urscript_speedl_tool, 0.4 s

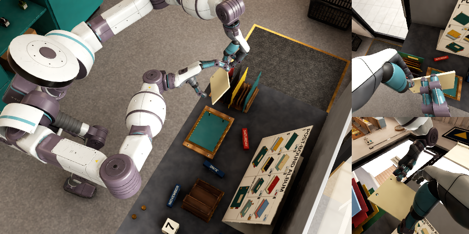R 141 1266 869, 86 49 -16, 51 -80 31, 119, tips 22 -22 146, 30 139 148, 6 139 150. L 194 1253 943, -44 84 -33, -85 -50 -15, 0, tips 20 -49 152, 25 -68 154, 9 -56 79. Base. Camera 2372, -1 87 49, 100 1 0

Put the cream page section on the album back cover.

speedl(in_tool([0.019, -0.009, 0.050, -0.01, 0.00, 0.19]), a=5) # right
rq_move(0) # right
set_thumb([0.000, 0.013, 0.009]) # right
set_index([0.000, -0.015, 0.012]) # right
set_middle([0.000, -0.017, 0.009]) # right
speedl(in_tool([0.000, 0.000, 0.000, 0.00, 0.00, 0.00]), a=5) # left
rq_move(255) # left
set_thumb([0.000, 0.000, 0.000]) # left
set_index([0.000, 0.000, 0.000]) # left
set_middle([0.000, 0.000, 0.000]) # left
set_base([0.000, 0.000, 0.000])
